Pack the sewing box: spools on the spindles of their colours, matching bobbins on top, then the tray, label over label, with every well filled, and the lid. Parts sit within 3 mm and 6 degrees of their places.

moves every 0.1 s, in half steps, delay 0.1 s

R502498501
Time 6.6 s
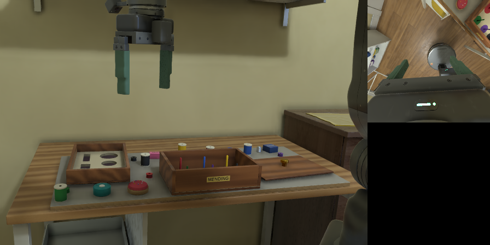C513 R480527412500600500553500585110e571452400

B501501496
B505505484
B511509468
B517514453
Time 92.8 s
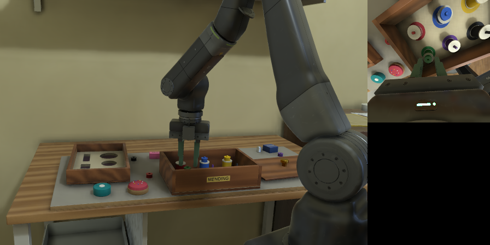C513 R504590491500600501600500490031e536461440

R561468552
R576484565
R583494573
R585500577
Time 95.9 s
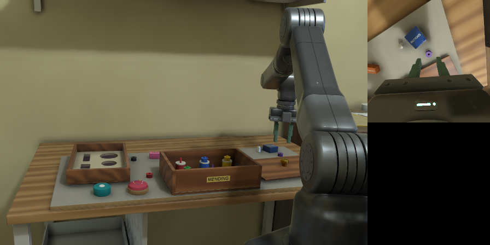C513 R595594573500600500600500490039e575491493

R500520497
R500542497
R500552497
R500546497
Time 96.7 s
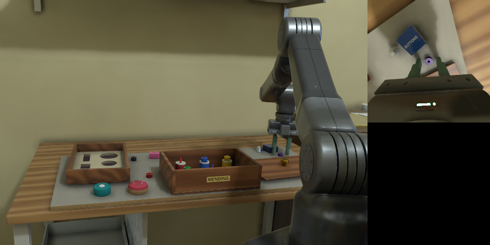C513 R595606573500600500600500490039e575497497

hold
R500498497500498500476
hold
R500498497500500500500
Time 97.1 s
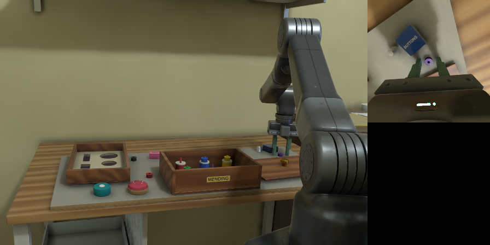C513 R595607572500600500600500491039e576497497

R498498499
hold
hold
R500498497500500500494
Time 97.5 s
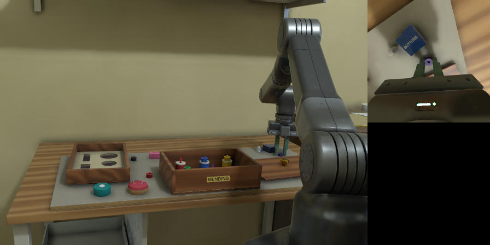C513 R595607573500600500600500491020e575497497

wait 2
R496486492500500500490
R489474484
R475454471
R460444457
R445442441
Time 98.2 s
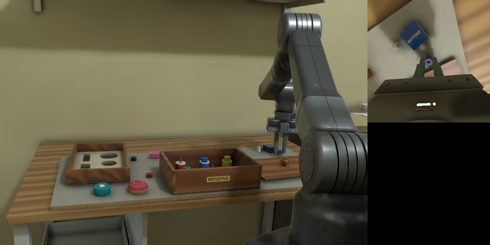C513 R592602570500600500600500491020e574493494

R434452428
R428464420
R424474418
R424480415
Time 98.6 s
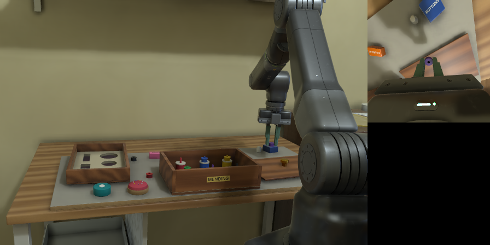C513 R579592556500600500600500491020e567479481

R422480414
R421482415
R421484415
R422488414
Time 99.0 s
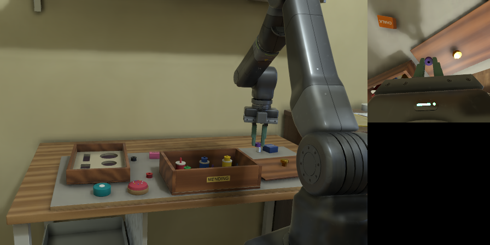C513 R562588538500600500600500491020e560469468

R422492414
R422496414
R421500415
R422500414
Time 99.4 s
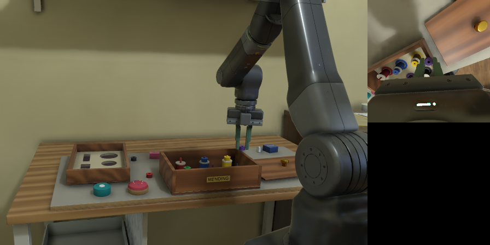C513 R546587520500600500600500491020e553462455

R423500416
R428500420
R434502428
R453502447
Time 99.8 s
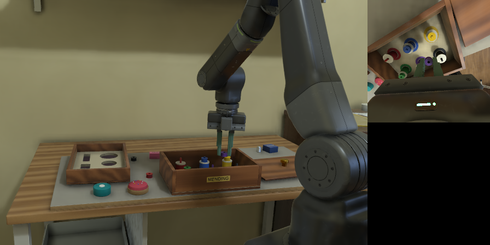C513 R529587503500600500600500491020e548459445

R470500467
R486498485
hold
R501500498
